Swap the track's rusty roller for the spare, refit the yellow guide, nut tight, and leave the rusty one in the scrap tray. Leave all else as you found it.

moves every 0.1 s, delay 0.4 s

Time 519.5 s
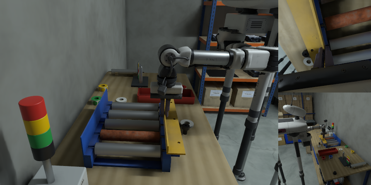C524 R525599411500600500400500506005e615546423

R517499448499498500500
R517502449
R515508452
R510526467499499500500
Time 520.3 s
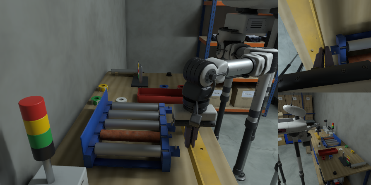C524 R539600367500600500400500502005e610548423

R500515501500500500521
hold
hold
R500502500
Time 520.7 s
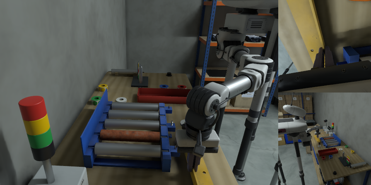C524 R541616363500600499400500502005e609557423

hold
hold
hold
hold
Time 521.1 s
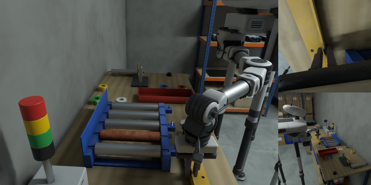C524 R541622363500600499400500502020e609559423

R500485500500498500500
R500470500500495500500
R500466500500489500500
R500471501500484500500
R498475502500482500500
